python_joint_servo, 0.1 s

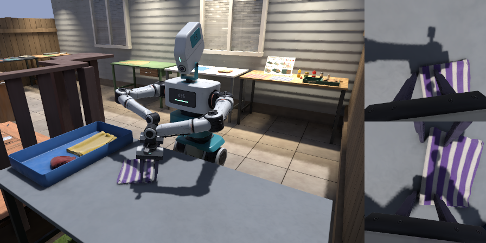R joints 93 14 -104 101 -94 81 46, 408 -26 16, 7 -7 -99, 65 -75 10, 57. L joints 89 23 -99 80 -91 75 98, 537 85 16, 7 -7 -99, 65 -75 10, 58. Torso joints 307. Base. Camera 1266 867 739, -74 -57 -37, -61 79 -1
right.servo_j([1.618, 0.243, -1.810, 1.760, -1.638, 1.410, 0.806])
right.gripper.move(0.057)
left.servo_j([1.545, 0.393, -1.723, 1.388, -1.583, 1.310, 1.719])
left.gripper.move(0.058)
torso.move(0.307)
base.move(0.000, 0.000, 0.000)

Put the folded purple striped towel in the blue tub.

right.servo_j([1.612, 0.274, -1.821, 1.751, -1.649, 1.401, 0.774])
right.gripper.move(0.017)
left.servo_j([1.531, 0.348, -1.720, 1.323, -1.580, 1.299, 1.699])
left.gripper.move(0.018)
torso.move(0.306)
base.move(0.000, 0.000, 0.001)
